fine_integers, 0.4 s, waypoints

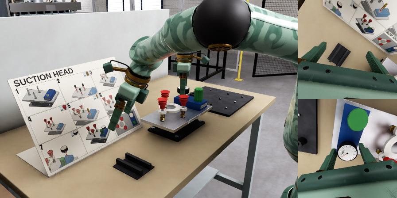R 550 -10 126, -1 0 -100, -37 93 1, 60. L 551 393 153, 37 12 -92, 31 -95 0, 110. Base. Camera 75 951 482, 52 -78 -35, -83 -56 0
54957,-966,12579,5857,-30820,-67,6028,55126,39326,15333,-29835,-4680,-6106,11000,0,0,0

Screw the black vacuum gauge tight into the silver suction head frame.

54999,-987,12590,18597,-25332,-99,6028,55143,39325,15321,-29833,-4678,-6103,11000,0,11,0
